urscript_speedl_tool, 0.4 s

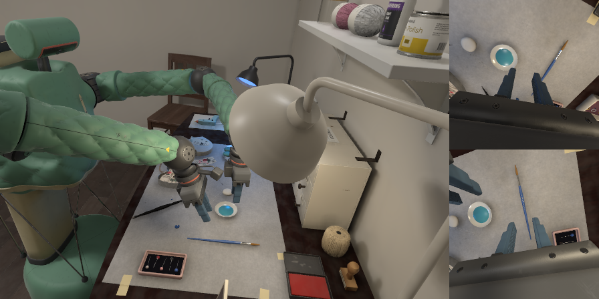R -16 551 595, 39 92 -3, -8 0 -100, 32. L 71 546 677, -3 100 0, 9 0 -100, 32. Camera 667, 3 49 87, 100 -6 0

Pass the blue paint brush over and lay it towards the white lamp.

halt
